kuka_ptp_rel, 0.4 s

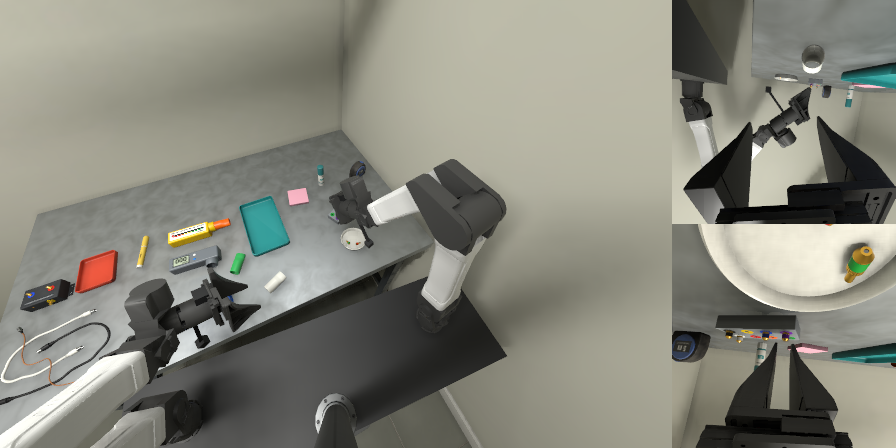R joints 14 14 135 -19 90 -1, 467 -201 44, 74 18 -65, -25 97 -2, 16. L joints 10 -25 167 -17 33 -19, 259 127 104, 28 -91 -31, 91 36 -20, 75. Camera 21 -24 695, 53 -19 -83, -34 -94 0

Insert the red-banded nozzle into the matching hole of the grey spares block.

R: PTP_REL {A1 2.10, A2 -3.96, A3 -9.58, A4 29.37, A5 -0.04, A6 -21.09}
